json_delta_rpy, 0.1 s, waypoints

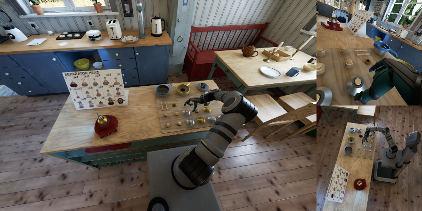R 467 -164 62, -24 34 -91, 80 59 2, 44, tips 12 0 104, 12 78 105, 5 36 62. Base. Head -8 52. Camera 14 147 725, 61 -9 -79, -15 -99 0

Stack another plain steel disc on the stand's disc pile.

{"arm": {"position": {"x": -1.8, "y": 2.0, "z": -2.1}, "thumb": {"thumb_x": 0.0, "thumb_y": 0.9, "thumb_z": 0.0}, "index": {"index_x": 0.0, "index_y": 0.2, "index_z": 0.0}, "middle": {"middle_x": 0.0, "middle_y": 0.1, "middle_z": -0.7}}, "base": {"forward": 0.1, "left": 0.0, "turn_left": 0.0}}
